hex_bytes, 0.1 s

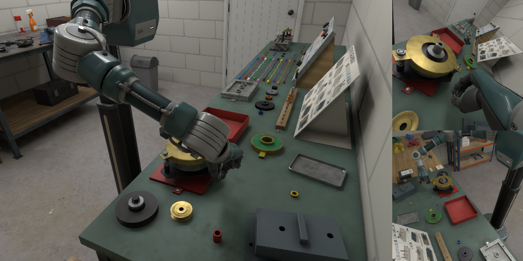R 48 449 529, 1 100 5, 44 -5 90, 5, tips 15 37 124, 23 57 126, 6 57 125, -10 43 57, -22 42 51. Base. Camera 534, -1 51 86, 100 2 0

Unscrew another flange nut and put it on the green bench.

8067F78B97EF7FC9BCFFF800800800800800800800800800800800800800800800800800800
